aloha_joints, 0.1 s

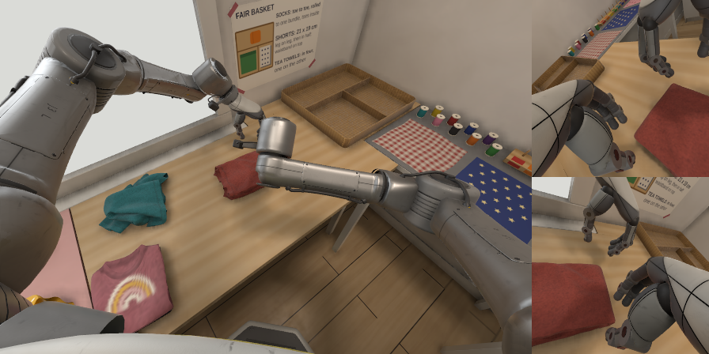R joints 57 20 -71 105 25 -93 91, 602 70 946, -4 7 -100, 100 -4 -4, 42, tips 14 22 134, 25 80 136, 7 80 136, -11 80 132. L joints 84 40 -121 54 -9 46 92, 734 156 936, -7 2 -100, -23 97 4, 42, tips 14 -22 134, 25 -80 135, 6 -80 135, -11 -80 131. Torso joints 798. Base. Head 9 52. Camera 132 12 1490, 61 9 -79, 15 -99 0
[1.471, 0.706, -2.117, 0.948, -0.155, 0.806, 1.601, 0.40, 0.014, -0.022, 0.134, 0.025, -0.080, 0.135, 0.006, -0.080, 0.135, -0.011, -0.080, 0.131, 0.997, 0.343, -1.232, 1.827, 0.432, -1.626, 1.593, 0.40, 0.014, 0.022, 0.134, 0.025, 0.080, 0.136, 0.007, 0.080, 0.136, -0.011, 0.080, 0.132, 0.798, 0.000, 0.000, 0.000, 0.150, 0.900]

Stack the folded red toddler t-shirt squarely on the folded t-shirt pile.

[1.465, 0.689, -2.118, 0.948, -0.151, 0.779, 1.618, 0.40, 0.014, -0.022, 0.134, 0.025, -0.080, 0.135, 0.006, -0.080, 0.135, -0.011, -0.080, 0.131, 0.979, 0.313, -1.220, 1.770, 0.401, -1.678, 1.681, 0.40, 0.014, 0.022, 0.134, 0.025, 0.079, 0.136, 0.007, 0.079, 0.136, -0.011, 0.080, 0.132, 0.799, 0.000, 0.000, 0.000, 0.150, 0.900]
